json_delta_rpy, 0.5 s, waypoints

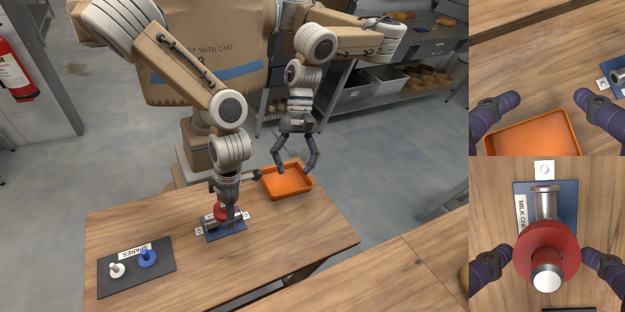R 444 -86 81, 0 -1 -100, 100 -9 0, 58, tips 0 -38 146, 0 37 147. L 440 106 169, 54 -20 -82, -34 -94 0, 47, tips 0 32 146, 0 -32 147. Base. Camera 721 -211 627, -60 30 -74, 38 92 7

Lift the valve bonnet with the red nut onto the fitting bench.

{"right": {"position": {"x": 0.4, "y": 0.2, "z": 19.6}, "rotation": {"roll": -0.1, "pitch": 0.1, "yaw": -6.2}, "grip": 0.49, "thumb": {"thumb_x": 0.0, "thumb_y": -1.3, "thumb_z": 0.0}, "index": {"index_x": 0.0, "index_y": 2.5, "index_z": 0.0}}, "left": {"position": {"x": -0.2, "y": 0.2, "z": 0.0}, "rotation": {"roll": 0.1, "pitch": 0.0, "yaw": 0.0}, "thumb": {"thumb_x": 0.0, "thumb_y": 0.2, "thumb_z": 0.0}, "index": {"index_x": 0.0, "index_y": 0.7, "index_z": 0.2}}, "base": {"forward": 0.0, "left": 0.2, "turn_left": 0.0}}
